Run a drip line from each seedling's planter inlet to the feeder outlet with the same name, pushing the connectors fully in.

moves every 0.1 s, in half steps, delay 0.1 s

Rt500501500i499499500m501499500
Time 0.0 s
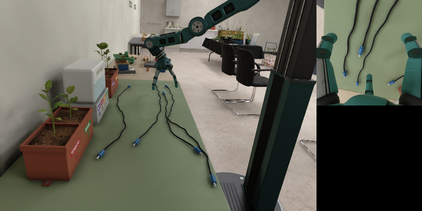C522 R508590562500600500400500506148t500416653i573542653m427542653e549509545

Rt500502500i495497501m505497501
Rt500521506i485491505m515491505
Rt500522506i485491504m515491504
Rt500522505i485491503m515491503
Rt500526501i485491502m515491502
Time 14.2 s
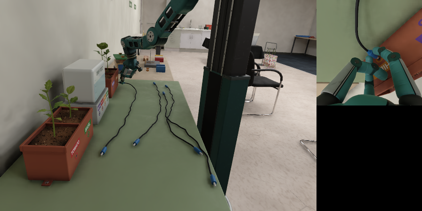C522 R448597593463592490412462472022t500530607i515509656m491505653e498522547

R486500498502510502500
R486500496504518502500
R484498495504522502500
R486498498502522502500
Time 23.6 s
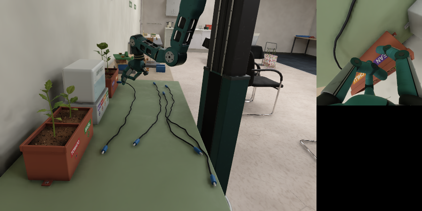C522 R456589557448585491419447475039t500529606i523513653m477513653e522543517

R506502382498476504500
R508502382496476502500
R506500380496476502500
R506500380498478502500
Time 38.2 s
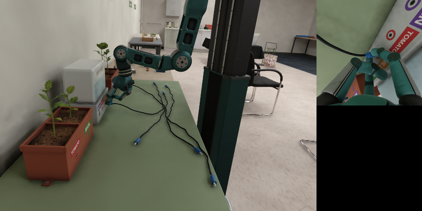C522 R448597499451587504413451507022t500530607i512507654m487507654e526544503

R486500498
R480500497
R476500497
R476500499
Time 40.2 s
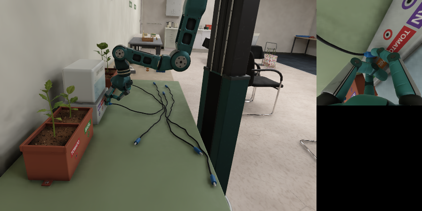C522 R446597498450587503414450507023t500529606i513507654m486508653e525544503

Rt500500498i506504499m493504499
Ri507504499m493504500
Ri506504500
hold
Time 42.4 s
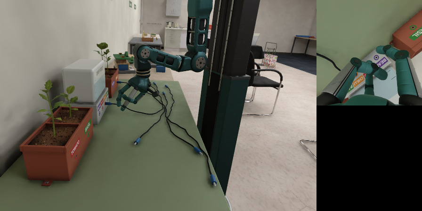C522 R467591471448581473428442462039t500529607i523513653m476514653e543545507

R547502406500444498500
R545510405502446496500
R543516407504446496500
R537516419504452496500
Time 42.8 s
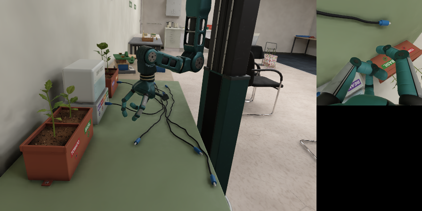C522 R480592447467582454453443432039t500530607i523513653m476514653e539545506

R530514433504460496500
R522510451502472496500
R515506470502482498500
R508504486
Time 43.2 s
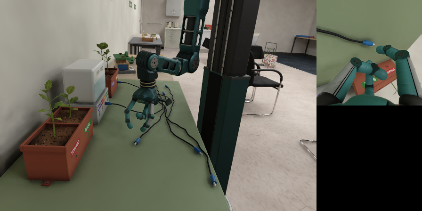C522 R486595434482585450472447420039t500530607i523513653m476514653e533545500

hold
hold
hold
R500510500502500498500
R500524500504500498500
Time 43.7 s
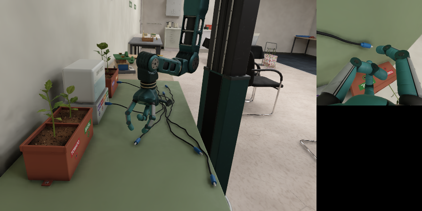C522 R487595433483585450473447420039t500529607i523513653m476514653e533545498

R498538500504500498500
R500544500504500498500
R500534500
R500522500
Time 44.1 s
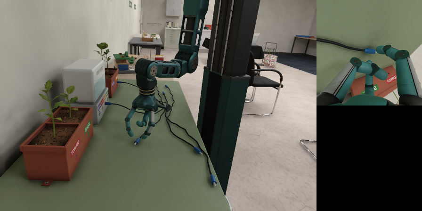C522 R487603432485586452473450418039t500530607i523513653m476514653e532544497

hold
hold
hold
hold
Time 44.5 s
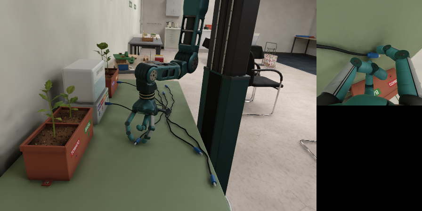C522 R487605432484587452473450418039t500530607i523513653m476514653e532544497

Ri494496501m506496501
hold
Ri493496501m507496501
Ri492495499m508495499
Ri493496499m508495499
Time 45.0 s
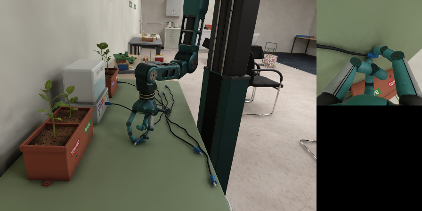C522 R487605432484587452473450418030t500529607i517510654m482510654e532544497

Ri490494497m510494497
Ri490494496m510494496
Ri488493495m512493495
Ri488493493m513493493
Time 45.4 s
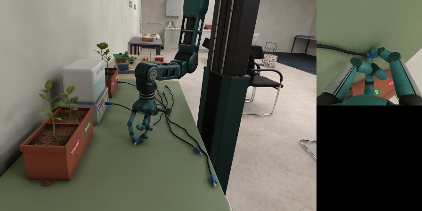C522 R487605432484586452473450418023t500530607i512507654m487507654e532544497

Ri487493493m513492493
Ri488493493
hold
Rt500500499
R500494500500500500500
R500484500498500500500
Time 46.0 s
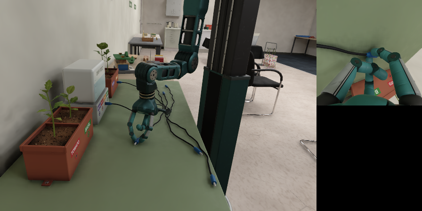C522 R487605432484586452473450418022t500530606i512507654m487507654e532544497

R500470500
R500462500498500500500
R500466500
R500476500
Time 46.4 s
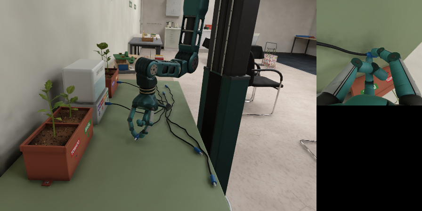C522 R487600432484586451473449419022t500529606i512507654m487507654e532545498

hold
R498496500498500502500
R500500500
R500500500500500500500
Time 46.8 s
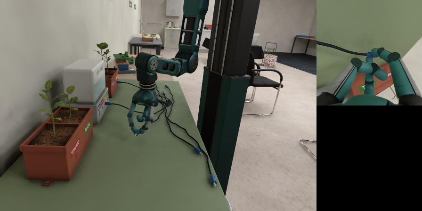C522 R486596432484585450473448419022t500530606i512507654m487507654e532545498

hold
R500500500
hold
R498498498500504500500
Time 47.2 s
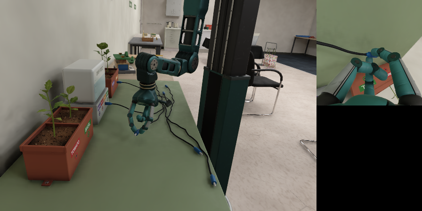C522 R487596432484585450473448419022t500529606i512507654m487507654e532545498

R494496496498510500500
R490492494496520502500
R484488491496530502500
R478486485496540502500
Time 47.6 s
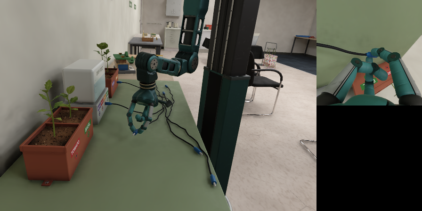C522 R485595432479585451467447422022t500530606i512507653m487507654e532545497

R475486481496548502500
R471488479498552502500
R467488477500554500500
R463490477500554498500
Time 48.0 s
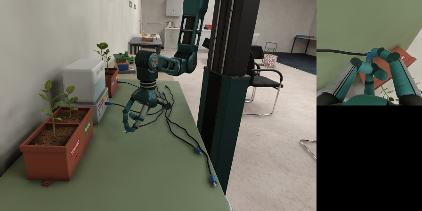C522 R479592428462583459443444439022t500529606i512507653m487507654e530544494

R463496477500554496500
R463502475502554496500
R463504475504552494500
R461510477502552492500
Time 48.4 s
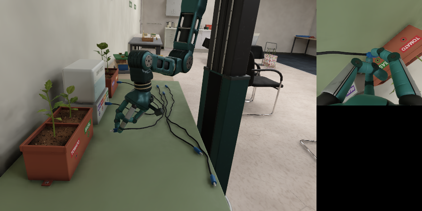C522 R471591423451584478423446467022t500529606i512507653m487507654e523541484

R459516479502550492500
R455522480502538494500
R455524482500526496500
R462520491
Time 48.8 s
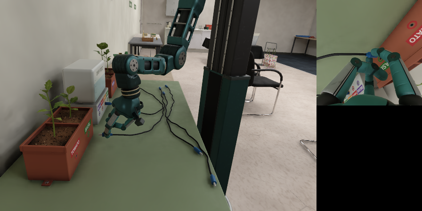C522 R462595419451587498413451495022t500530606i512507653m487507654e514535472

R476514495
R490506498498500500500
hold
hold
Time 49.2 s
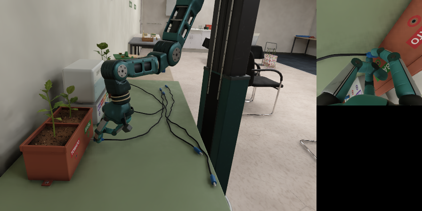C522 R456598417452588500412452500022t500529606i512507653m487507654e509532469

hold
hold
hold
R498500502
R498500508
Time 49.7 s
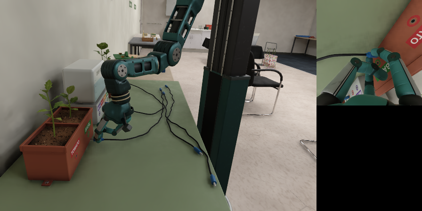C522 R456598417452588500412452500022t500530606i511507653m487507654e509532469

R496498514500502500500
R493496522
R491496526500504500500
R491496524
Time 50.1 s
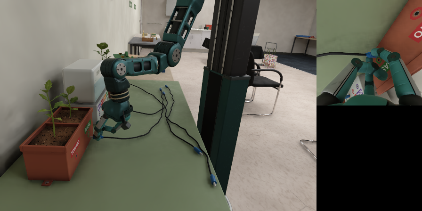C522 R455598421452588500412452501022t500529606i512507653m487507654e509533471

R491496518502502500500
R492498510
R490500502
R490500500
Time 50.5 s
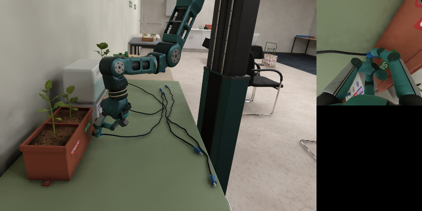C522 R453597424452588501412452502022t500530606i512507653m487507654e509534473

R490500500
R488500500
R486500500
R486500500
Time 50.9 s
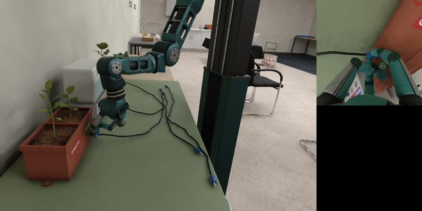C522 R451597424452588501412452502021t500529606i511507653m487507654e508533472

R486500500
hold
hold
hold
R484500499
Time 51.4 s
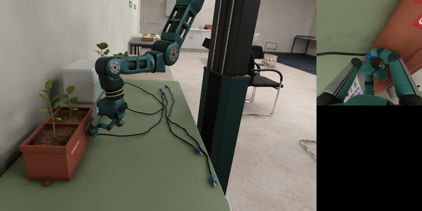C522 R450597424452588502412452502021t500530606i511506653m487507654e507532471

R480500499
R476500497
R476502499
R478500499
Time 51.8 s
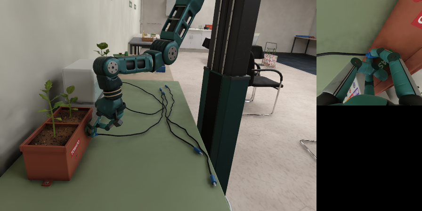C522 R449597424453588502412453502021t500529606i511506653m488507654e506531471

Rt500499498i499500500m503498498
Rt500499497m505497496
Ri499499499m506497496
R486502500i498499499m508495495
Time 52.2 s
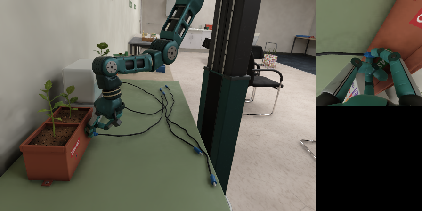C522 R448597424452588502412452502021t500529603i512507653m488507653e505531470

R496502500i497498499m509495496
R502500500t500500501i496497499m510494496
R504502498
R506502498
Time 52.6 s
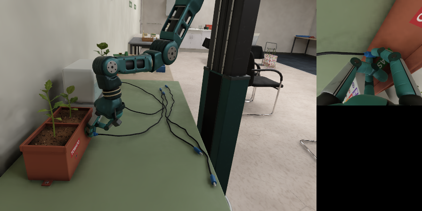C522 R448597424452588501412452502021t500528603i512507653m488507653e505531471

R506502500
R506502500t500501502i498499499m502499499
Rt500500499i496497498m503498499
Ri494496497m504498498
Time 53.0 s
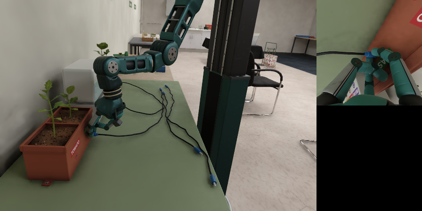C522 R448597424452587501413451502022t500529605i513507654m487507653e506532471

Ri506504499m494504499
hold
Rm494504499
Rt500500501i508505500m492504500
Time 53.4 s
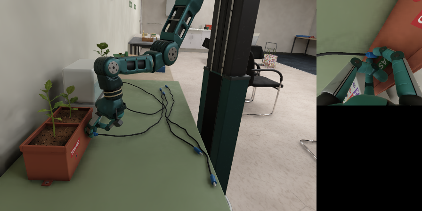C522 R449597424452588501412452502027t500528603i516509652m484509653e506532471

hold
Rt500501502
Rt500501502
Rt500501502
hold
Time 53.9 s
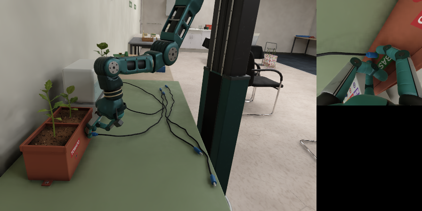C522 R449597424452588501412452502040t500530606i524514653m476514653e506532471

hold
R508492500
R520484505
R531478523500504500500
R538476547500510502500
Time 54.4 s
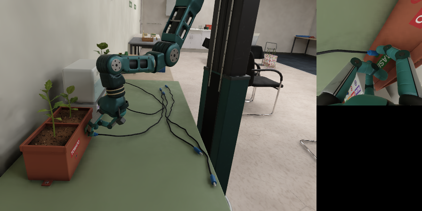C522 R452595425452588502412452502040t500530606i524514653m476514653e508533472

R539484581500518504500
R534494609500524504500
R532498621500528504500
R530498621502528504500
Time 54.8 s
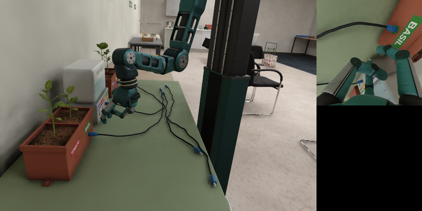C522 R460592444450586508415450515040t500530606i524514653m476514653e519541486

R530500623502528502500
R530502621502528502500
R532502621502528504500
R530500621502528504500
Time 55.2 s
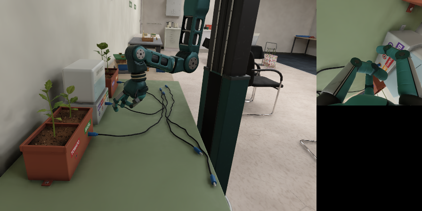C522 R467592471452586519421448532040t500530606i524514653m476514653e533545501

R530500621504528502500
R530502619504526502500
R528502619502526502500
R528500621502528502500
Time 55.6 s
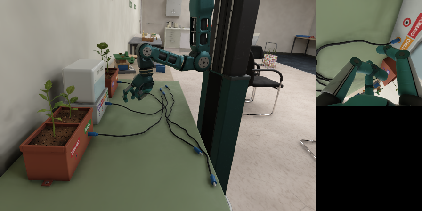C522 R474592498455585529430447547040t500530606i524514653m476514653e548544508

R530500621504528502500
R530500623504528502500
R528500623504528502500
R526500623504528502500
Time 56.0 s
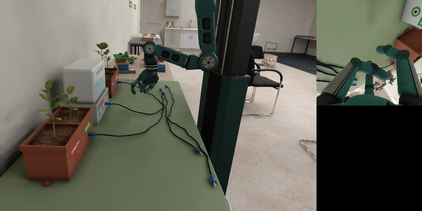C522 R481592525461584538442445560040t500530606i524514653m476514653e557543502

R526502623504526500500
R526502625504526500500
R526500625504528500500
R526500625502528500500
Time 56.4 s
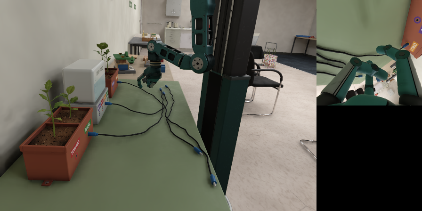C522 R487592552469583547456444570040t500530606i524514653m476514653e550544496

R526500625502528498500
R526498623502526498500
R522496609500524498500
R519498591500520498500
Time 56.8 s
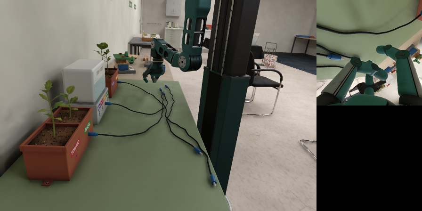C522 R493592578479582552470443577040t500530606i524514653m476514653e537545505

R514498565500514498500
R509498540500510500500
R503498518
R500500506
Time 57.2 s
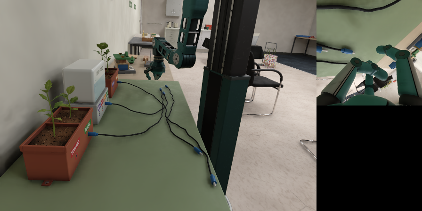C522 R496591591484583554478444580040t500530606i524514653m476514653e532544516

hold
hold
R508506494498504500500
R520514487496508498500
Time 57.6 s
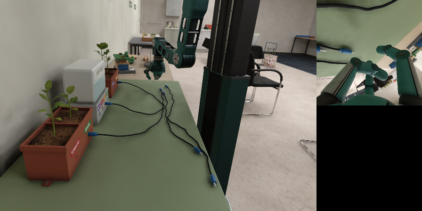C522 R496592591485583554478444580040t500530606i524514653m476514653e531544517

R537526477494514498500
R547538470492518498500
R543546471492516498500
R531548481496512500500
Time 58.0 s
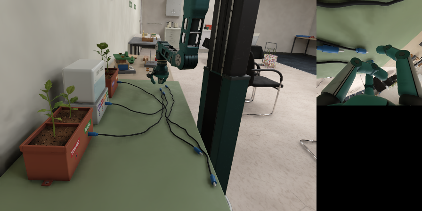C522 R505598586492586551486449585040t500530606i524514653m476514653e534545512

R516538493498506500500
R504522498
R500508500
hold
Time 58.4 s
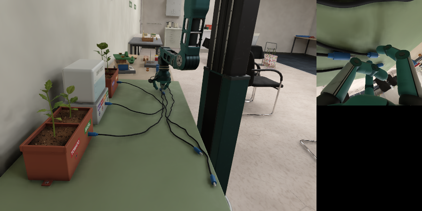C522 R508605584494587550489450586040t500530606i524514653m476514653e535545510

hold
R500500500
Ri493496500m508496500
Ri494496501m506496501
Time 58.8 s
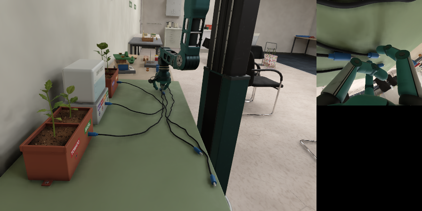C522 R508605584494587550489450586040t500530606i524514653m476514653e535545510

Ri494496501m506496501
Ri493496500m507496500
Ri492495499m508496499
Rm508495499
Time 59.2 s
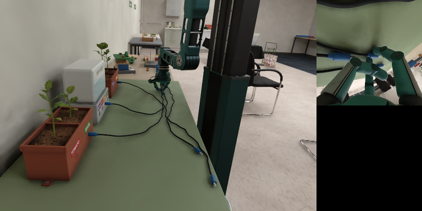C522 R508605584494586550489450586027t500530606i515509653m484509654e535545510

Rm509495498
Ri494497498m510494497
Ri492495497m512493494
Ri490494495m512493493
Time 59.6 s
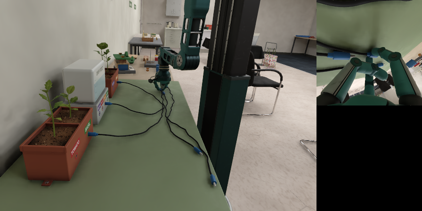C522 R508605584494586550489450586023t500530606i513507654m487507655e535545510

Ri488493494
Ri487492493
Ri487492492
hold
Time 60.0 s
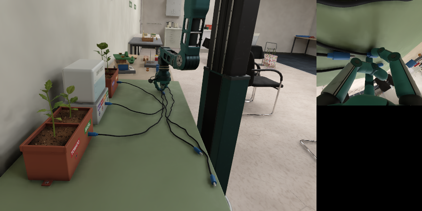C522 R508605584494586550489450586022t500530606i512507653m488507654e535545510

R500494500500500500500
R500484500i487492492
R500470500502500500500
R500462500
